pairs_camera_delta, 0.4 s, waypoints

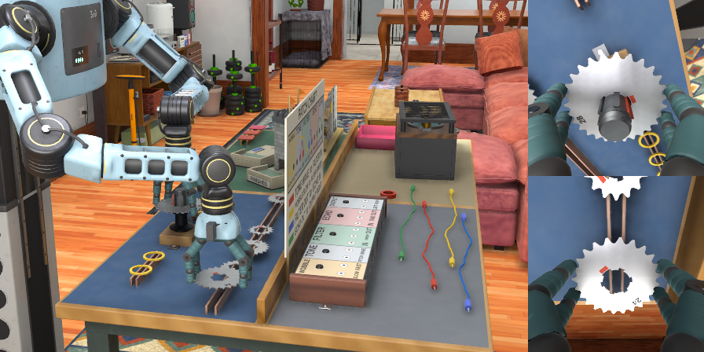R -87 192 1468, 1 96 29, 97 6 -22, 87, tips 19 -51 131, 19 52 131, -19 52 132, -19 -52 132. L -195 63 1770, 0 96 29, -78 -18 60, 107, tips 19 61 132, 19 -62 132, -19 -62 131, -19 62 132. Base. Camera 1482, -1 -96 -29

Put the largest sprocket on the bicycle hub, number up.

R: position x=+0 y=+0 z=+0 grip=-15 thumb thumb_x=-1 thumb_y=+15 thumb_z=+1 index index_x=+2 index_y=-23 index_z=+0 middle middle_x=+2 middle_y=-23 middle_z=+0 ring ring_x=+2 ring_y=+21 ring_z=+0 | L: position x=-1 y=-22 z=-7 rotation rx=+0.1 ry=-0.5 rz=-0.1 grip=+5 thumb thumb_x=+0 thumb_y=+3 thumb_z=+0 index index_x=+0 index_y=-1 index_z=+0 middle middle_x=+0 middle_y=-1 middle_z=+0 ring ring_x=+0 ring_y=+1 ring_z=+0 | base forward=+0 left=+0 turn_left=+0.0
